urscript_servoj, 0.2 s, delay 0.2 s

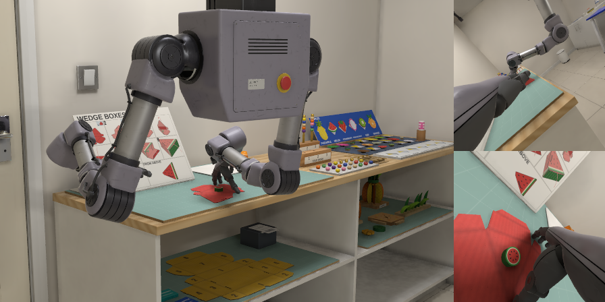R joints 0 -6 106 -25 -70 5, 464 -306 812, -4 -25 -97, 98 -19 1, 96, tips 15 -30 113, 28 123 113, 5 124 114, -18 123 111, -43 117 91. L joints -3 22 122 79 -94 -60, 354 164 877, 0 -34 -94, -1 94 -34, 29, tips 56 -104 74, 30 -143 97, 5 -153 102, -20 -145 98, -44 -122 85. Torso joints 453. Base. Camera -1177 959 1297, 78 -60 -17, -61 -79 0
servoj([-0.0073, -0.1064, 1.8417, -0.4360, -1.2141, 0.0900]) # right
rq_move(0) # right
set_thumb([0.015, -0.030, 0.113]) # right
set_index([0.028, 0.123, 0.113]) # right
set_middle([0.005, 0.124, 0.114]) # right
set_ring([-0.018, 0.123, 0.111]) # right
set_little([-0.043, 0.117, 0.091]) # right
servoj([-0.0516, 0.3794, 2.1371, 1.3856, -1.6460, -1.0542]) # left
rq_move(177) # left
set_thumb([0.056, -0.104, 0.074]) # left
set_index([0.030, -0.143, 0.097]) # left
set_middle([0.005, -0.153, 0.102]) # left
set_ring([-0.020, -0.145, 0.098]) # left
set_little([-0.044, -0.122, 0.085]) # left
set_torso([0.453])
set_base([0.000, 0.000, 0.0000])

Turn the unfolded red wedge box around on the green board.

servoj([-0.0069, -0.1187, 1.8505, -0.4587, -1.2312, 0.1019]) # right
set_thumb([0.015, -0.017, 0.121]) # right
set_index([0.027, 0.111, 0.122]) # right
set_middle([0.005, 0.111, 0.123]) # right
set_ring([-0.017, 0.110, 0.119]) # right
set_little([-0.041, 0.108, 0.099]) # right
servoj([-0.0532, 0.3798, 2.1388, 1.3859, -1.6455, -1.0536]) # left
set_middle([0.005, -0.154, 0.101]) # left
set_ring([-0.020, -0.144, 0.098]) # left
set_base([0.000, 0.000, 0.0005])
